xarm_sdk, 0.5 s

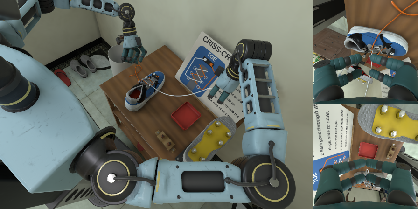R 499 -302 290, 1 -1 -100, -100 -6 -1, 0, tips 19 -7 108, 19 7 108, -19 8 109, -19 -9 109. L 459 79 177, -31 -51 -80, 93 2 -37, 14, tips 19 15 109, 19 -15 109, -19 -15 109, -19 15 109. Base. Camera 87 -280 820, 38 21 -90, 63 -77 9
right.set_servo_cartesian([499.4, -301.9, 289.7, -179.7, -0.4, -86.4])
right.set_gripper_position(0)
right.move_thumb(18.6, -6.9, 108.1)
right.move_index(18.6, 6.9, 108.1)
right.move_middle(-18.6, 8.2, 108.8)
right.move_ring(-18.6, -8.8, 108.7)
left.set_servo_cartesian([459.0, 78.8, 176.8, -155.1, 28.0, 103.4])
left.set_gripper_position(105)
left.move_thumb(18.6, 15.2, 109.3)
left.move_index(18.6, -14.8, 109.1)
left.move_middle(-18.6, -15.2, 109.2)
left.move_ring(-18.6, 15.2, 109.2)
base.move(0.0, 0.0, 0.0)

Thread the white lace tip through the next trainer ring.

right.set_servo_cartesian([514.4, -230.1, 203.9, -178.3, 4.0, -126.2])
right.move_thumb(18.6, -6.8, 107.5)
right.move_index(18.6, 6.1, 107.5)
right.move_middle(-18.6, 6.2, 107.7)
right.move_ring(-18.6, -6.9, 107.6)
left.set_servo_cartesian([459.2, 78.9, 176.6, -155.0, 28.0, 103.5])
left.set_gripper_position(106)
left.move_index(18.6, -14.9, 109.0)
left.move_middle(-18.6, -15.2, 108.9)
left.move_ring(-18.6, 15.2, 108.9)
